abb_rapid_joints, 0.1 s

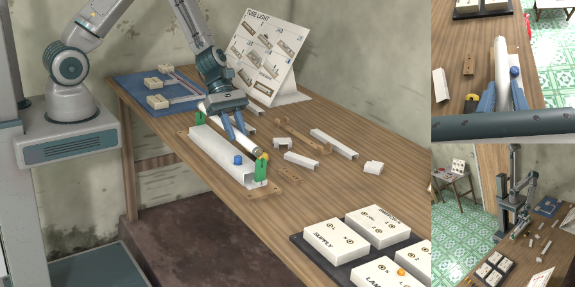R joints 0 39 -46 121 113 -10 123, 393 -419 954, -2 -70 -71, -100 3 0, 25. Torso joints 537. Base. Camera -259 -1450 1528, 44 78 -44, 87 -49 1
MoveAbsJ [0.5,39.2,-46.4,120.6,113.2,-10.4,122.7], vmax, fine, tool0;
g_MoveTo 24.6;
Set_torso [537.5];
Set_base [0.0,0.0,0.0];

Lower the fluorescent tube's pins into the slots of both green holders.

MoveAbsJ [0.4,39.6,-46.7,120.6,113.0,-9.9,123.0], vmax, fine, tool0;
g_MoveTo 14.8;
